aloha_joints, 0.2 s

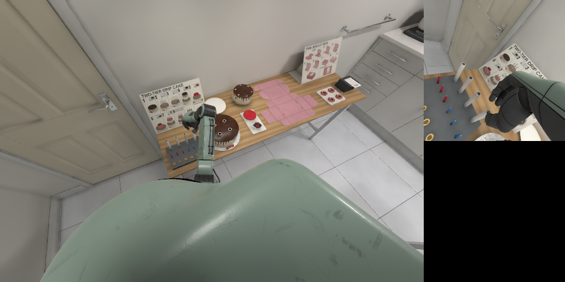R joints 45 20 87 28 -82 -54, 558 -333 963, 1 -5 -100, 98 17 0, 30, tips 20 32 149, 31 81 150, 8 81 150, -14 49 80. Torso joints 788. Base. Head -44 60. Camera 79 -46 1751, 36 -35 -87, -69 -72 0
[0.789, 0.343, 1.518, 0.492, -1.440, -0.942, 0.26, 0.020, 0.032, 0.149, 0.031, 0.081, 0.150, 0.008, 0.081, 0.150, -0.014, 0.049, 0.080, 0.788, 0.000, 0.000, 0.000, -0.763, 1.048]

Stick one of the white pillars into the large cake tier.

[0.792, 0.339, 1.514, 0.497, -1.429, -0.949, 0.26, 0.020, 0.032, 0.149, 0.030, 0.081, 0.150, 0.009, 0.080, 0.150, -0.013, 0.048, 0.080, 0.788, 0.000, 0.000, 0.000, -0.763, 1.048]
